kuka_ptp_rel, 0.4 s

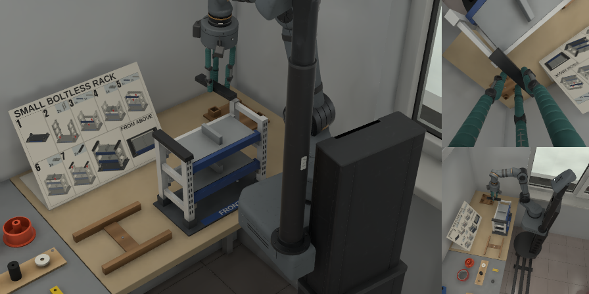R joints 26 -44 5 98 -26 87 -19, 502 23 286, 6 1 -100, -21 98 0, 40. Torso joints 760. Base. Camera -937 861 1311, 69 -40 -60, -51 -86 -1

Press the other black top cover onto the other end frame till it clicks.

PTP_REL {A1 3.70, A2 -4.20, A3 -14.51, A4 15.24, A5 0.17, A6 -0.82, A7 3.76}
GRIP(31.3)
